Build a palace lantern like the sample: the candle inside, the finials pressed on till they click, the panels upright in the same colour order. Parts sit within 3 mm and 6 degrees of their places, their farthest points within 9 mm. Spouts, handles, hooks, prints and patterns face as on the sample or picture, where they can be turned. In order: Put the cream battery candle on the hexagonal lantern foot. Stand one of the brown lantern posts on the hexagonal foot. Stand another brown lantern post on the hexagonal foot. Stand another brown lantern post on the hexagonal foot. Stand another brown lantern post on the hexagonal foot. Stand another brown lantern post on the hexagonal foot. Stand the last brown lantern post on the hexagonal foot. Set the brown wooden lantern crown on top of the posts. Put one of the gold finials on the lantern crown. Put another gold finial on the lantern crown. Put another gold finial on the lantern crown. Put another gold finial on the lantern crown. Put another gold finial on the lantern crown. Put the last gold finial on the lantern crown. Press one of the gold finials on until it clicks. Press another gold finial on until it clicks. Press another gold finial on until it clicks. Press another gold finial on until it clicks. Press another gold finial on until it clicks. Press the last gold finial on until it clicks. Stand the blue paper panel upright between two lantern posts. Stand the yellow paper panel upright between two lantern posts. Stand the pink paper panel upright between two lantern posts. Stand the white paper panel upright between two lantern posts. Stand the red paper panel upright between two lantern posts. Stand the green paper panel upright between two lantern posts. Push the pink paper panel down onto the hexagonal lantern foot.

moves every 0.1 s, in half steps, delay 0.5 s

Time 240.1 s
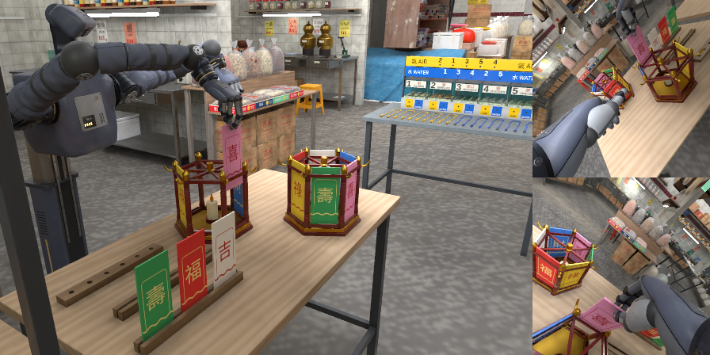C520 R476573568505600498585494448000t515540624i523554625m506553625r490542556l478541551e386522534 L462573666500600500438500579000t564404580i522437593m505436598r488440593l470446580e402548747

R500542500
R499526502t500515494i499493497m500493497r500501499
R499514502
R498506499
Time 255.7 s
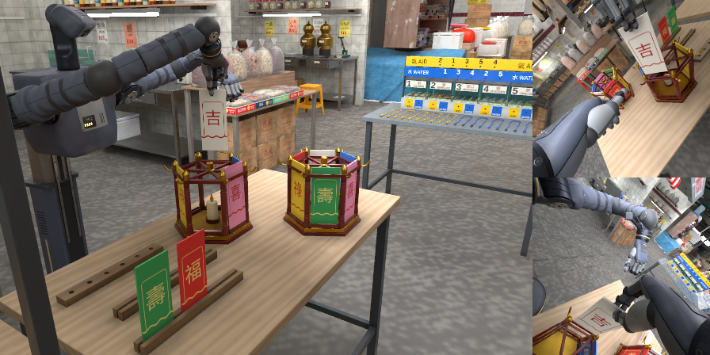C520 R457552605501600506502494600000t515539624i524553625m507553625r490543556l478542551e396534544 L462573666500600500438500579000t564404580i522437593m505436598r488440593l470446580e403548747

R501522498
R498518499
R498514499
hold
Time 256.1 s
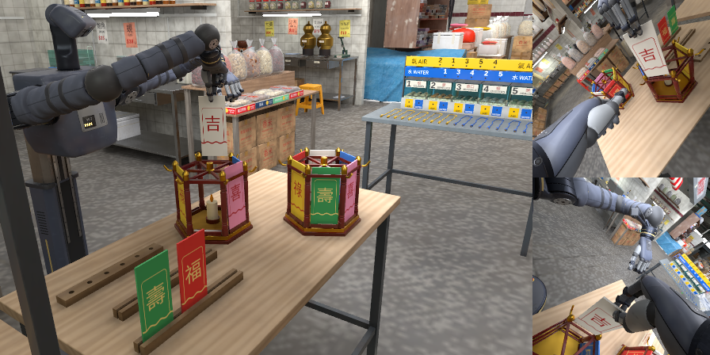C520 R457558605501600506501494600000t515539624i524553625m507553625r490543556l478542551e396537541 L462573666500600500438500579000t564404580i522437593m505436598r488440593l470446580e403548747

R500502500
hold
hold
R500514500
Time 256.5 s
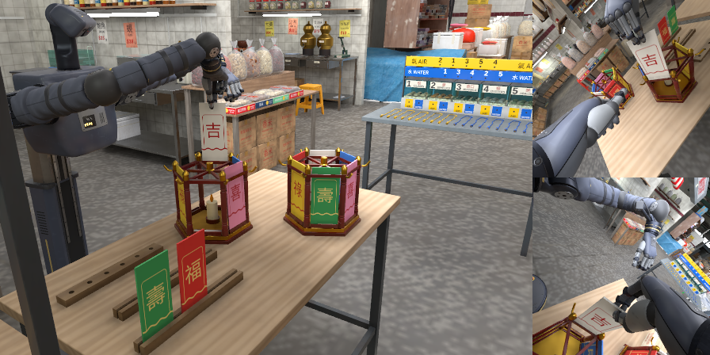C520 R457563605501600506501494600000t515539624i524553625m507553625r490543556l478542551e396539539 L462573666500600500438500579000t564404580i522437593m505436598r488440593l470446580e402548747

R500534500
R499554497
R499568497
R501578498e499538486
R500582500e496538484
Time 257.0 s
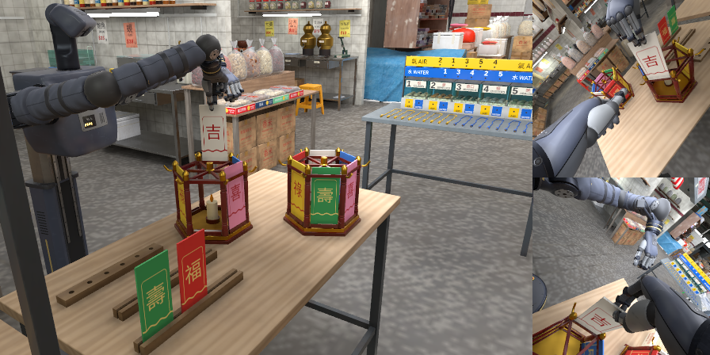C520 R457564605501600506501494600000t515539624i524553625m507553625r490543556l478542551e396540539 L462573666500600500438500579000t564404580i522437593m505436598r488440593l470446580e402548747

R500580500e496542486
R501576498501500498500e499540490
R499562497e500534493
R498542499e499522495
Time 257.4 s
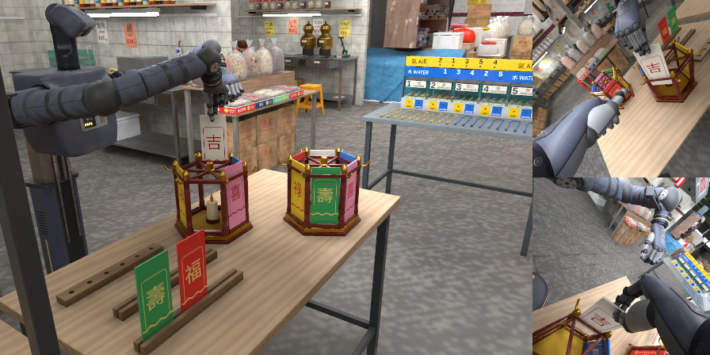C520 R457575605501600506501494600000t515539624i524553625m507553625r490543556l478542551e396547536 L462573666500600500438500579000t564404580i522437593m505436598r488440593l470446580e402548747

R500524500
R500514500
hold
hold
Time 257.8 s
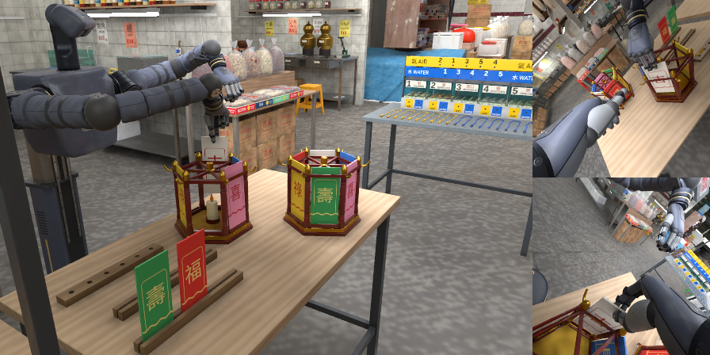C520 R457591605501600506501494600000t515539624i524553625m507553625r490543556l478542551e395555534 L462573666500600500438500579000t564404580i522437593m505436598r488440593l470446580e402548747

hold
hold
R500510500
R500520500
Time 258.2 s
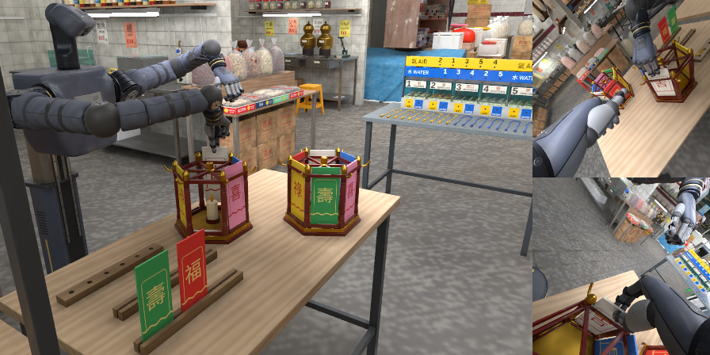C520 R457599605502600507501493600000t515539624i524553625m507553625r490543556l478542551e395559533 L462573666500600500438500579000t564404580i522437593m505436598r488440593l470446580e402548747

R500526500501500503500
R500524500
R500518500500500500500
R500512500
